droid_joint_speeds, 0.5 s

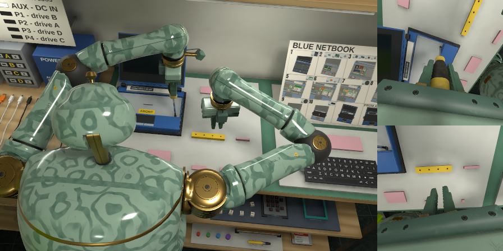R joints 113 66 -78 130 147 -126 100, 411 -271 973, 5 1 -100, 17 -99 0, 13. L joints 126 -13 -92 56 151 -117 24, 511 -118 1023, 1 0 -100, -100 -9 -1, 29. Torso joints 206. Base. Camera -251 -205 1842, 60 2 -80, 8 -100 3

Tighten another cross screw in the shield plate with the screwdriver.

[0.01, 0.00, 0.00, 0.00, 0.01, 0.00, 0.00, 0.88, 0.02, -0.01, -0.02, 0.01, 0.02, 0.02, 1.93, 1.00, -0.001, 0.000, 0.000, 0.000]
